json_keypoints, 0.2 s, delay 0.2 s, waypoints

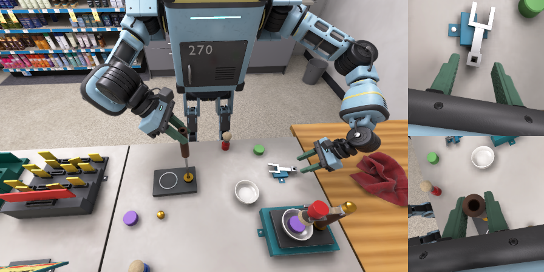R 480 -122 1092, 12 63 -77, 98 -20 0, 25. L 470 326 865, -10 -57 -82, -99 17 0, 46. Base. Camera 816 -92 1491, -64 5 -77, 7 100 0
{"right": {"points": [465.2, -197.6, 1184.2, 458.3, -117.5, 1092.3, 502.0, -126.2, 1092.2]}, "left": {"points": [480.9, 394.3, 963.4, 436.8, 331.9, 865.0, 502.2, 320.6, 865.3]}, "base": [0.0, 0.0, 0.000]}

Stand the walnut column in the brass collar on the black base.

{"right": {"points": [462.5, -198.4, 1170.3, 458.9, -118.7, 1078.5, 497.8, -126.7, 1078.7]}, "left": {"points": [480.8, 394.4, 963.1, 436.8, 331.6, 865.0, 502.2, 320.4, 865.3]}, "base": [-0.4, 0.3, 0.000]}
